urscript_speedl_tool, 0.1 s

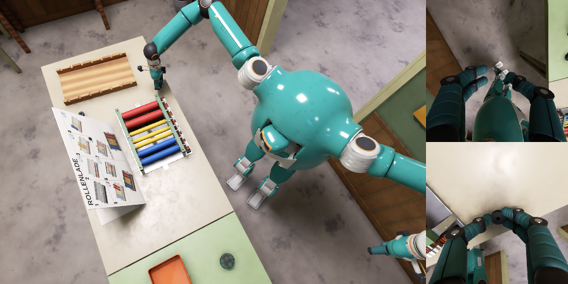R -201 1126 815, 0 100 0, 0 0 100, 16, tips 0 -17 145, 12 16 146, -12 17 146. L 562 837 34, -1 100 0, -99 -1 -11, 32, tips 0 25 145, 12 -24 147, -12 -24 147. Base. Camera 1147, 6 91 41, 100 -7 0

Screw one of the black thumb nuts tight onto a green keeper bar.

speedl(in_tool([0.000, 0.001, -0.129, 0.00, 0.00, 0.00]), a=5) # right
rq_move(253) # right
set_thumb([0.000, 0.000, 0.000]) # right
set_index([0.000, 0.000, 0.000]) # right
set_middle([0.000, 0.000, 0.000]) # right
speedl(in_tool([0.000, 0.000, 0.000, 0.00, 0.00, 0.00]), a=5) # left
rq_move(191) # left
set_thumb([0.000, 0.000, 0.000]) # left
set_index([0.000, 0.000, 0.000]) # left
set_middle([0.000, 0.000, 0.000]) # left
set_base([0.000, 0.000, 0.00])
